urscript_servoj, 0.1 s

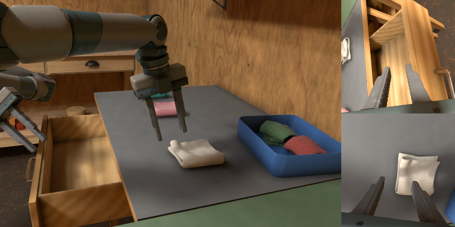R joints 102 33 -103 69 -87 76 -54, 801 -283 891, 24 0 -97, 97 0 24, 58. L joints 61 10 -86 139 17 -104 7, 460 -109 819, 64 -42 -64, -70 1 -71, 32. Torso joints 567. Base. Camera 566 -939 1203, 31 88 -35, 95 -32 3
servoj([1.7778, 0.5772, -1.7958, 1.2067, -1.5146, 1.3303, -0.9406]) # right
rq_move(140) # right
servoj([1.0673, 0.1734, -1.4953, 2.4305, 0.2987, -1.8115, 0.1212]) # left
rq_move(192) # left
set_torso([0.567])
set_base([0.000, 0.000, 0.0000])

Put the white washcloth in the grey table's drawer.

servoj([1.1171, 0.2211, -1.3717, 2.3648, 0.5042, -1.7891, 0.0857]) # left
rq_move(180) # left
set_base([0.000, 0.000, 0.0003])
